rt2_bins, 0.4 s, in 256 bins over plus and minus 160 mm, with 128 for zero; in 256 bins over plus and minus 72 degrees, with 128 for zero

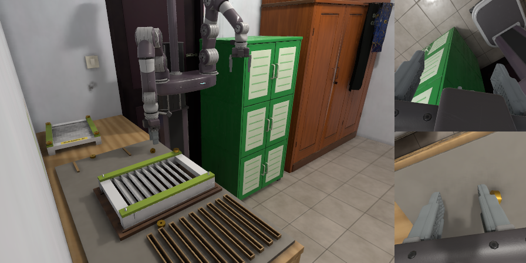R 303 -364 59, 0 0 -100, 99 -16 0, 47. L 327 210 354, 0 0 -100, -71 -70 0, 94. Base. Camera 1368 -841 592, -75 53 -39, 58 81 -2

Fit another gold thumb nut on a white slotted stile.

0 133 124 143 128 128 190 127 128 128 128 128 128 128 0 128 128 128
